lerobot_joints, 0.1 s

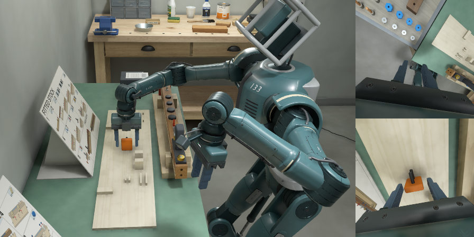R joints 77 22 -78 74 -103 93 -40, 547 -113 902, 0 0 -100, -100 1 0, 63. L joints 105 86 -75 110 -78 110 -136, 358 419 1113, 14 -7 -99, 28 -96 10, 36. Torso joints 381. Base. Camera 523 1261 1733, -11 -88 -47, -99 11 3
{"right_j1.pos": 77.3, "right_j2.pos": 22.4, "right_j3.pos": -77.8, "right_j4.pos": 73.6, "right_j5.pos": -103.3, "right_j6.pos": 93.4, "right_j7.pos": -40.0, "right_grip.pos": 57, "left_j1.pos": 105.4, "left_j2.pos": 86.0, "left_j3.pos": -74.5, "left_j4.pos": 110.2, "left_j5.pos": -77.5, "left_j6.pos": 109.5, "left_j7.pos": -136.0, "left_grip.pos": 33, "t1.pos": 381.2, "forward.pos": 0.0, "left.pos": 0.0, "turn_left.pos": 0.0}

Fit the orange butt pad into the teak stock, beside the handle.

{"right_j1.pos": 77.3, "right_j2.pos": 22.4, "right_j3.pos": -77.8, "right_j4.pos": 73.6, "right_j5.pos": -103.3, "right_j6.pos": 93.4, "right_j7.pos": -40.0, "right_grip.pos": 21, "left_j1.pos": 105.4, "left_j2.pos": 85.9, "left_j3.pos": -74.5, "left_j4.pos": 110.2, "left_j5.pos": -77.5, "left_j6.pos": 109.5, "left_j7.pos": -136.0, "left_grip.pos": 33, "t1.pos": 381.2, "forward.pos": 0.0, "left.pos": 0.0, "turn_left.pos": 0.0}
